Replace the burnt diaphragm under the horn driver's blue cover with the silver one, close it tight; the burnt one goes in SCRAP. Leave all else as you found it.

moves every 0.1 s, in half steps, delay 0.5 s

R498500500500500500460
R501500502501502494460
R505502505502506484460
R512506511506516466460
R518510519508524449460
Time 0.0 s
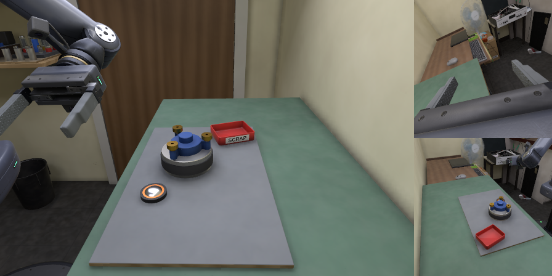C527 R435537331484535408402504518110e389455374

R525514525510534432460
R530516530513544421466
R531516532514550417500
R533516535516556417500
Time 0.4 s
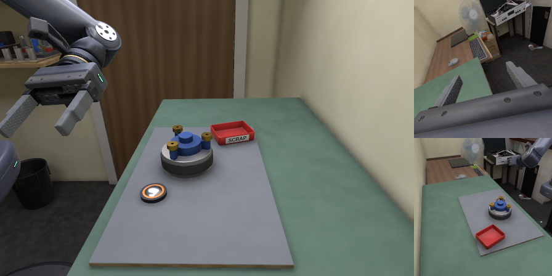C527 R436538332484537409403513522085e389455374

R533516535515560421500
R535516535514564425500
R535516535515566430500
R533516535516568432500
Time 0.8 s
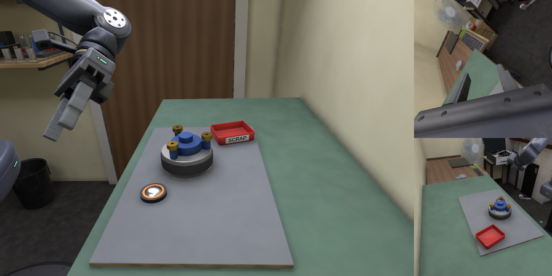C527 R442541338483553417433556549049e389455374

R533516535517572436500
R533514535516576440500
R533514535517578445500
R534514537519580447500
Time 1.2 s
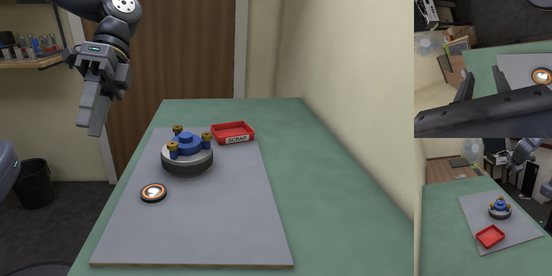C527 R450545346485571431501570572037e390455374

R532512537518580453500
R534512537519584457500
R533514535520586462500
R533516535521588466500
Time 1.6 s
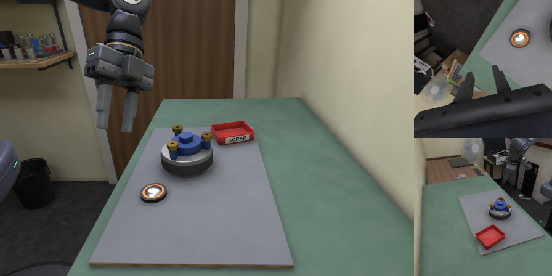C527 R457549354489585448569544558037e392456373

R533518535522590470500
R533522535523594475500
R529522532522594478500
R527524531522590485500
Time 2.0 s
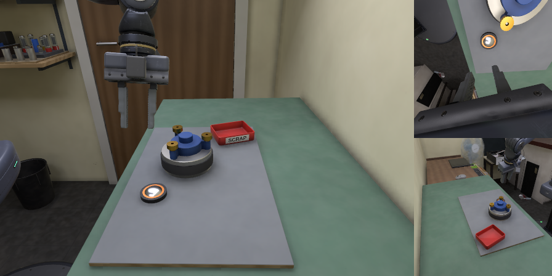C527 R465552363493594466599509506037e394458372

R524520526519580488500
R520518521516566494500
R511510515511542497500
R503504505504518499500
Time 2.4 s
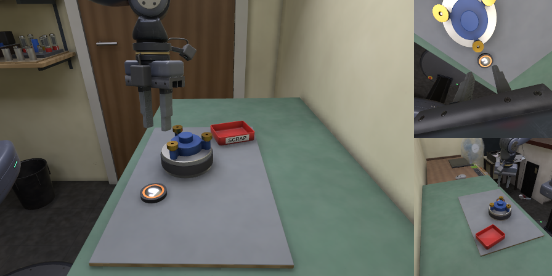C527 R473557371497599487574493433037e400461371

hold
hold
hold
hold
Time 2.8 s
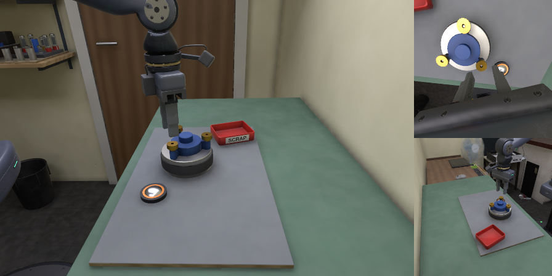C527 R478561376500600499535499406037e403463370

R498498500
R498496500
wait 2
R498500500
R496506499
R496512499
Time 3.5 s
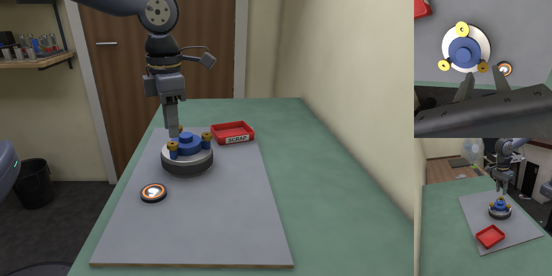C527 R478561376500600500531500405037e403463370

R498522500
R498530500
R496530499
R496526499
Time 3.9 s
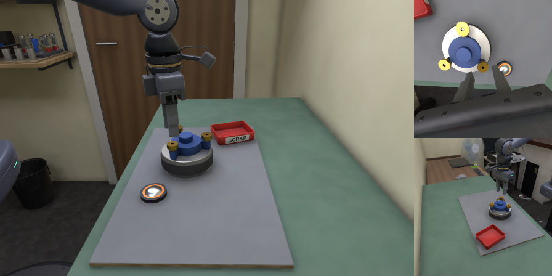C527 R478561376500600500532500405037e403463370

R498520500
R500512498
hold
R498500500
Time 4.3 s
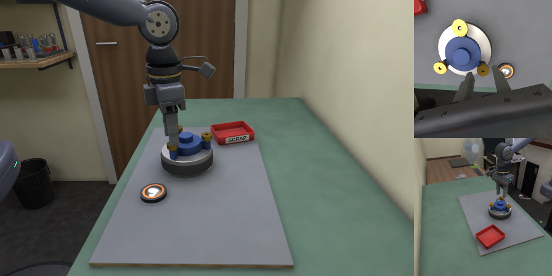C527 R477566376500600500532500405037e405464370

R498498500500500498474
hold
hold
hold
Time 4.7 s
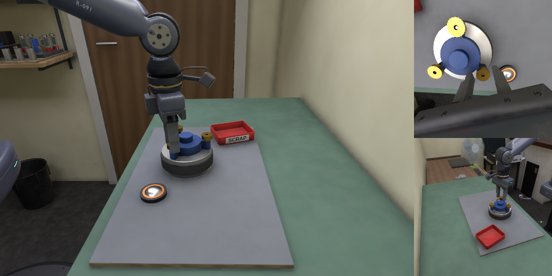C527 R477571376500600500532500405037e407466370

hold
hold
R498498500500468500500
R498498500500436500500
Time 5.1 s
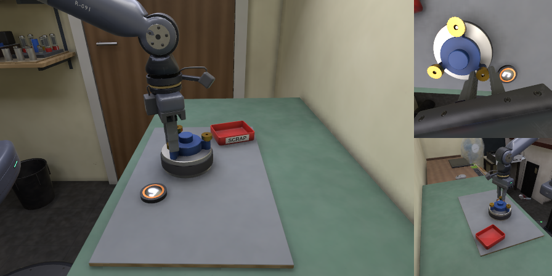C527 R477570376500600500532500405024e406466370

R498498500500414500500
R498498500498400500500
R498498500498394500500
R498498500498394500500
R498498500498396500500
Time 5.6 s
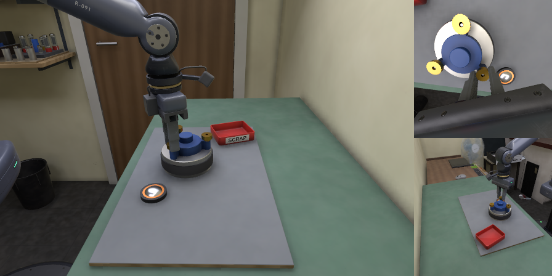C527 R477570376500600500553500415023e406466370

R498498500498392500500
R498498500498396500500
R498498500500394500500
R496498499500396500500
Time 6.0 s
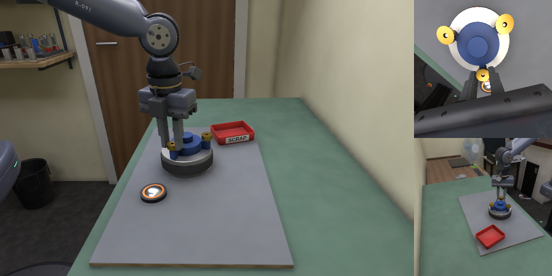C527 R477570376500600500594500467023e407466370

R496498499500392500500
R496498499498394500500
R496496499498396500500
R496496499498394500500
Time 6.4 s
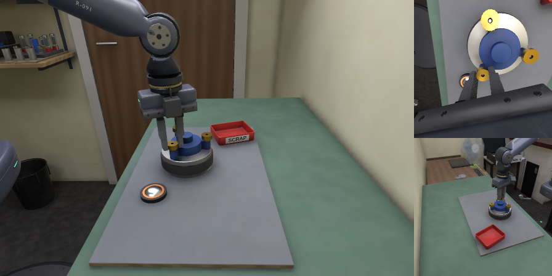C527 R477570376500600500585500553023e407466370

R496496499498396500500
R496496499498394500500
R496496499498394500500
R496496499498396500500
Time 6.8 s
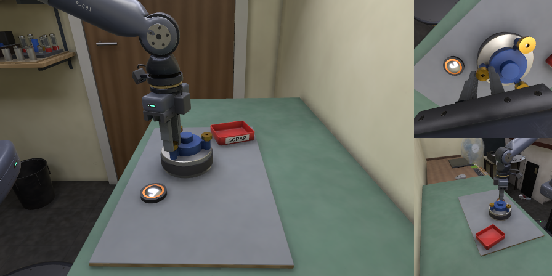C527 R477570376500600500529500596023e407466370

R496496499498394500500
R497496497498394500500
R497496497498394500500
R497496497498396500500
